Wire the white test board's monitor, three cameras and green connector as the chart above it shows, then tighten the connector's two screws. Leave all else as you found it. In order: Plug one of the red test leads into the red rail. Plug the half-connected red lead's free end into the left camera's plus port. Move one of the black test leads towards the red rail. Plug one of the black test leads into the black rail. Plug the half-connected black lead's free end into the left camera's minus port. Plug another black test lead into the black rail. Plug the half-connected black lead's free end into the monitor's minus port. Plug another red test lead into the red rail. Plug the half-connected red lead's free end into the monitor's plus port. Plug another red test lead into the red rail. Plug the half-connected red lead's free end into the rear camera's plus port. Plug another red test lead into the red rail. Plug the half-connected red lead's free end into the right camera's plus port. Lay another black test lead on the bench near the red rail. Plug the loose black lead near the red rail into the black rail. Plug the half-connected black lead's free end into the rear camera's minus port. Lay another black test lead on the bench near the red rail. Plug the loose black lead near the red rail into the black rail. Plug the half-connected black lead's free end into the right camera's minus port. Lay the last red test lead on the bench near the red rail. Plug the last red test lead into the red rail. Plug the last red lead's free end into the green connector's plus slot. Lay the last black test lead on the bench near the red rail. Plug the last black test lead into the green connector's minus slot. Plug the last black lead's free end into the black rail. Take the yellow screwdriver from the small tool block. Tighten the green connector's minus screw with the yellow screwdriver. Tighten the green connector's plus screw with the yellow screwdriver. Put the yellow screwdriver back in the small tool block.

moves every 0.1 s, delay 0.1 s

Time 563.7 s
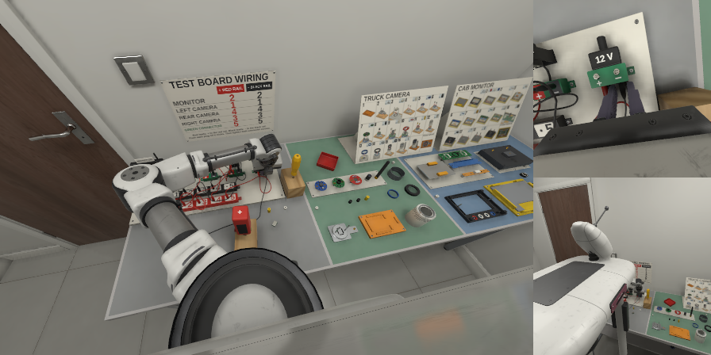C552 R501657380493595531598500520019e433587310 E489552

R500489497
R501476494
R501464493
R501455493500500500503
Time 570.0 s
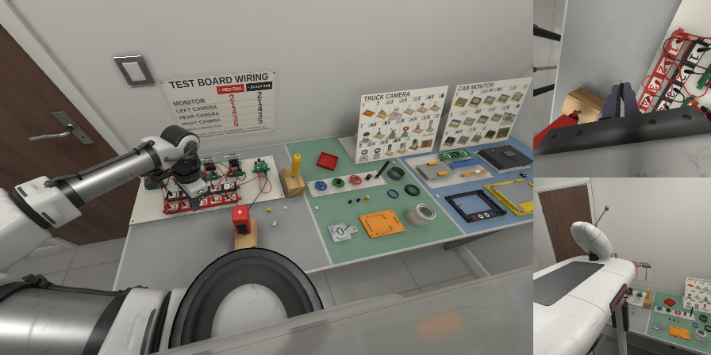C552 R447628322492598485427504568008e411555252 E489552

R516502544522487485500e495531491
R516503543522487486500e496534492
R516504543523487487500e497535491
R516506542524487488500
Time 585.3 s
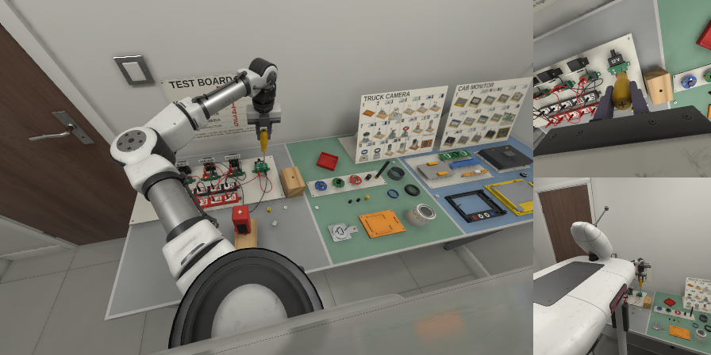C552 R500614387500600503599500510027e441568318 E489552

R500502501500497500500
R500499501500493500500
R500496500500493500500
R500494500500492500500
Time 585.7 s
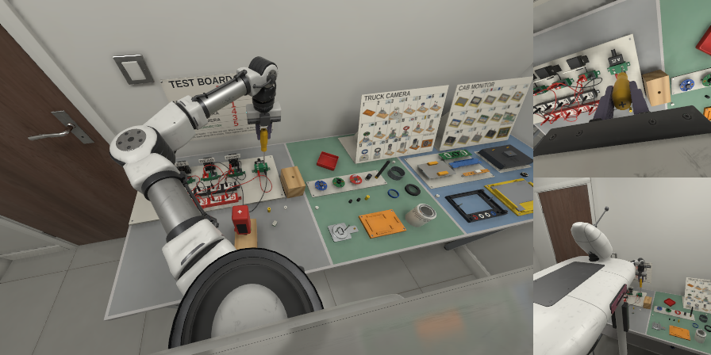C552 R500613387500600503599500516027e441567318 E489552

R500495500500481500500
R500498500500467500500
R500500500500456500500e501494500
R499500499500449500500
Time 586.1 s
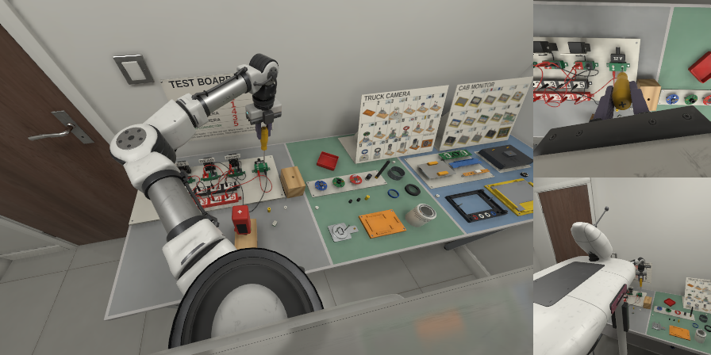C552 R500612387499600503586500551027e441567318 E489552

R499500499500446500500e502494501
R500500500500446500500
R500500500500445500500e502493500
R500500499500445500500
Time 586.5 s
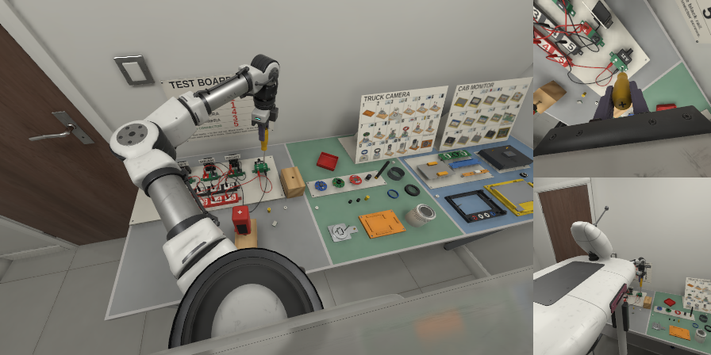C552 R500613387497600501522500598027e442565318 E489552

R499499499500445500500e501495500
R500500500500445500500
R500500500500445499500e501495500
R501500499500445499500
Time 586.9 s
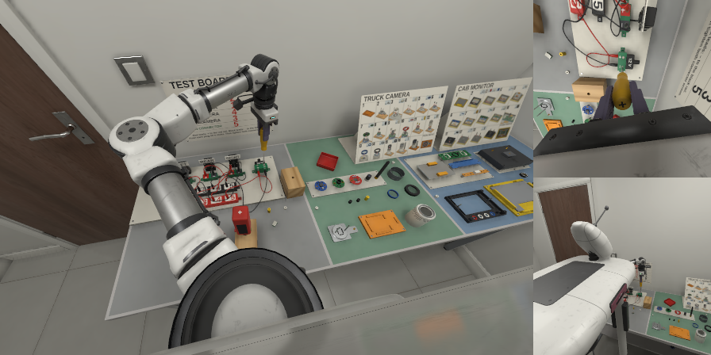C552 R500613386498600498442500582027e443563319 E489552

R500499499500445500500e500493498
R500500500500445500500
R500500500500445500500e500492498
R501500500500445500500
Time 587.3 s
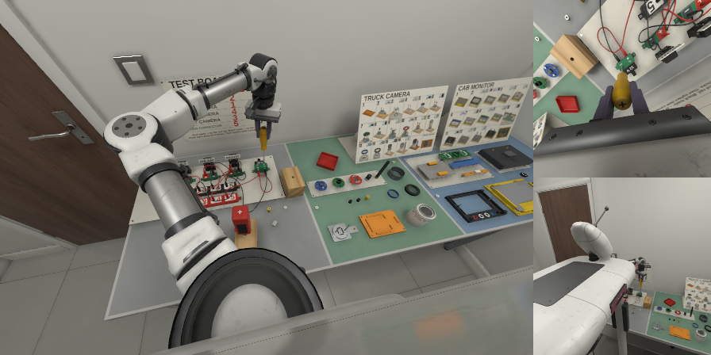C552 R500612386500600497401500512027e443560318 E489552

R500499500500446500500e499492497
R500500500500446499500
R500500500500445499500e499490496
R501500501500445500500
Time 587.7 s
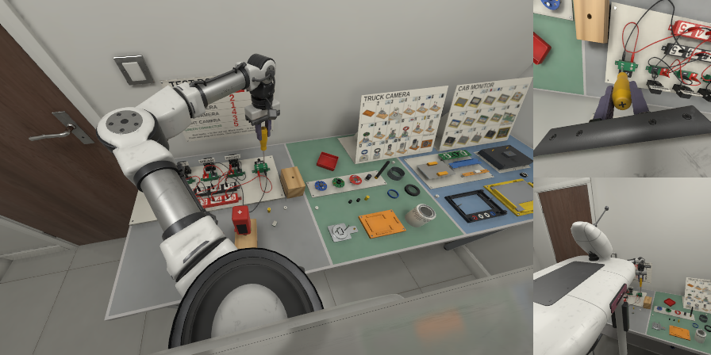C552 R500613386503600498424500435027e442557317 E489552

R501499500500445500500e500488496
R500500500500446500500
R499500500500452500500
R500500500500461500500e501491497
